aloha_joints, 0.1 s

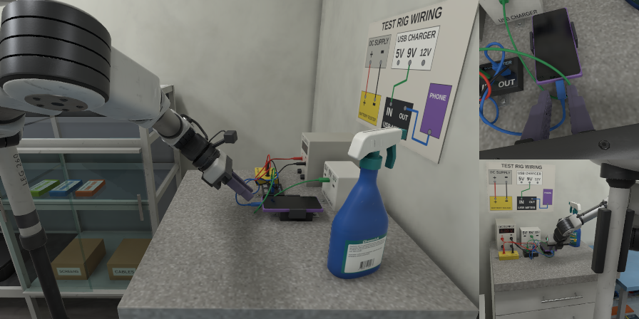R joints 36 108 -109 133 42 -72 -71, 717 159 64, 72 5 -69, 7 -100 0, 21. Torso joints 663. Base. Camera 737 -463 373, -6 94 -34, 100 6 0
[0.637, 1.887, -1.899, 2.315, 0.731, -1.249, -1.246, 0.19, 0.663, 0.000, 0.000, 0.000]

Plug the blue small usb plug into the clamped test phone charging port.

[0.697, 1.901, -1.758, 2.378, 0.793, -1.281, -1.333, 0.19, 0.663, 0.000, 0.000, 0.000]
